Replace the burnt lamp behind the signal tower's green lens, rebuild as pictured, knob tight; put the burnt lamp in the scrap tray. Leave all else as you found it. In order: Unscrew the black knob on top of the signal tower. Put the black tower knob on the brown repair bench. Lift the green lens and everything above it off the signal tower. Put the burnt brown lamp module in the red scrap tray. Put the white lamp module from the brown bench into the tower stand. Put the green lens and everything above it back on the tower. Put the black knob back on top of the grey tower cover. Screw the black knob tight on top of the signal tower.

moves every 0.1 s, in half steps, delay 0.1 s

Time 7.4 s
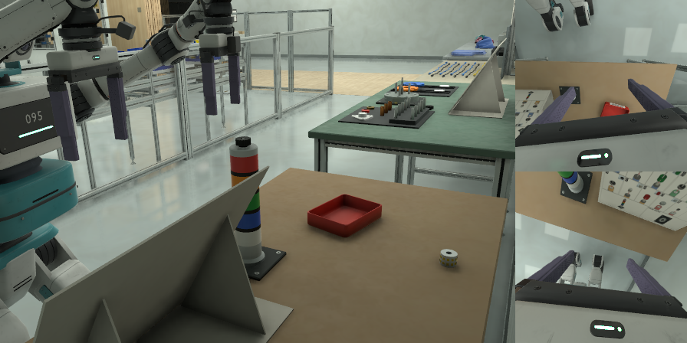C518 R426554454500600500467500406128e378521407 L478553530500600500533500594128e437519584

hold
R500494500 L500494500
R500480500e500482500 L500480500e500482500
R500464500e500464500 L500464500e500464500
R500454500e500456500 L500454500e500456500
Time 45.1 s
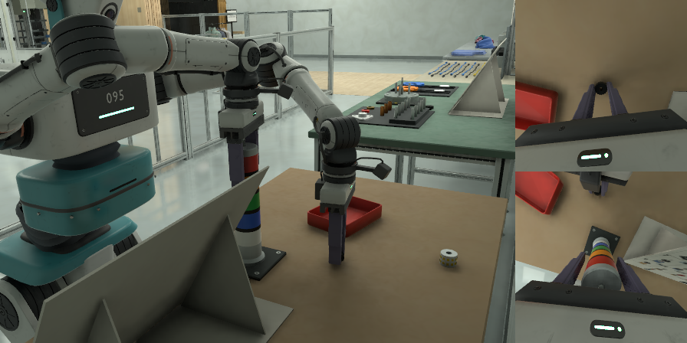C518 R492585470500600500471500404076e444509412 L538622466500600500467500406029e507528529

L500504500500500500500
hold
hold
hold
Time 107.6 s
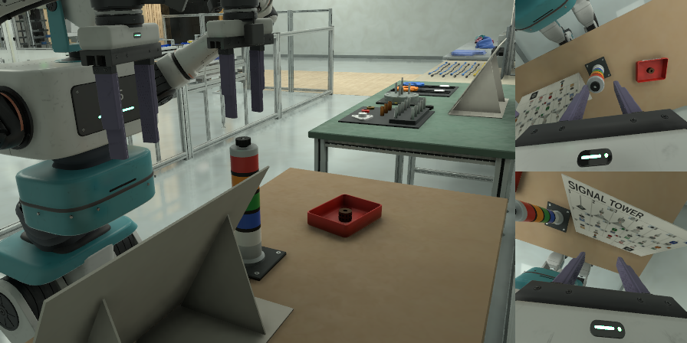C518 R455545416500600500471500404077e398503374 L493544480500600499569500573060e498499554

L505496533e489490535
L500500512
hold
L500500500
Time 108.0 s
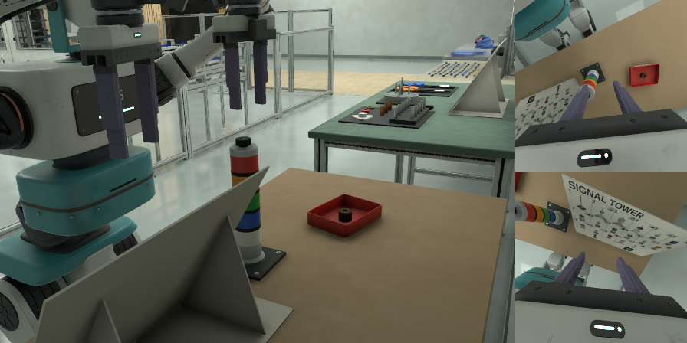C518 R455545416500600500471500404077e398503374 L494544487500600499569500572060e497498559

hold
hold
hold
hold
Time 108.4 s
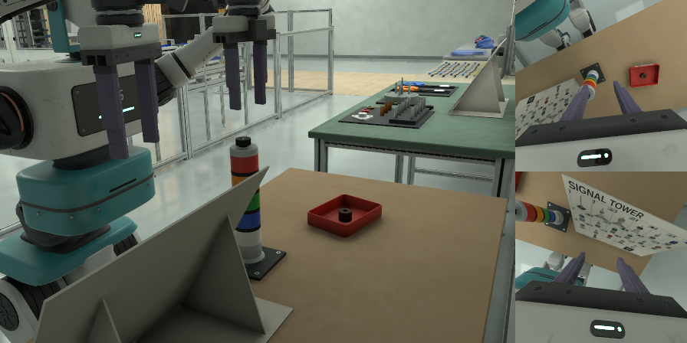C518 R455545416500600500471500404077e398502374 L494544487500600500569500573060e497498559

hold
hold
hold
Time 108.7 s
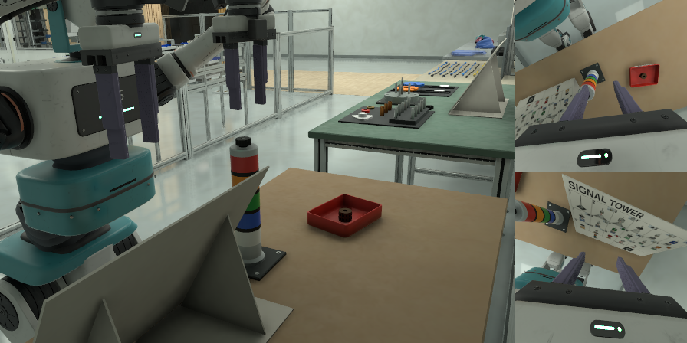C518 R455545416500600500471500404077e398502374 L494544487500600500569500573060e497498559

hold
hold
hold
hold
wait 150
done
